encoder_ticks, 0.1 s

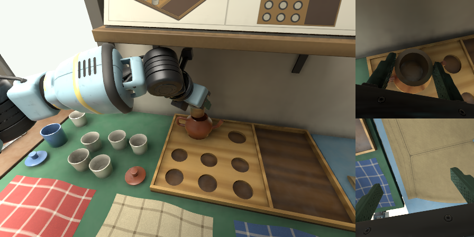R joints 44 117 5 106 120 -97 17, 383 -485 1026, 0 0 -100, 0 -100 0, 110. L joints 124 28 -82 100 57 -66 51, 648 39 923, 64 -31 -70, -44 -90 0, 59. Torso joints 294. Base. Head 12 40. Camera 231 17 1204, 75 15 -64, 20 -98 0
2553,3375,2105,3260,3411,948,2241,110,3454,2370,1111,3182,2698,1297,2626,59,294,0,0,2048,2179,2504

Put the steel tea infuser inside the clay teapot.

2553,3375,2104,3260,3412,948,2241,110,3452,2352,1111,3173,2690,1294,2633,57,294,0,0,2048,2179,2504
